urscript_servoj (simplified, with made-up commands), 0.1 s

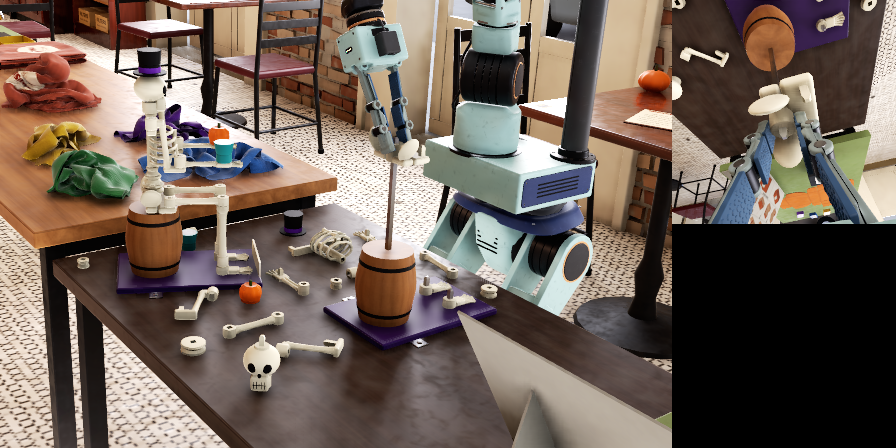R joints -31 5 -26 114 35 63 78, 414 170 331, 0 47 -88, -100 0 0, 26. Torso joints 309. Base. Camera 1371 1296 741, -56 -75 -36, -81 59 4
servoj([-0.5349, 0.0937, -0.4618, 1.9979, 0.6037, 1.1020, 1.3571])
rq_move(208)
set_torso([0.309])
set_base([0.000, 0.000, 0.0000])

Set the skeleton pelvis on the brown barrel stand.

servoj([-0.5198, 0.1342, -0.4569, 2.0441, 0.6479, 1.0422, 1.2866])
rq_move(254)
set_base([0.000, 0.000, -0.0001])
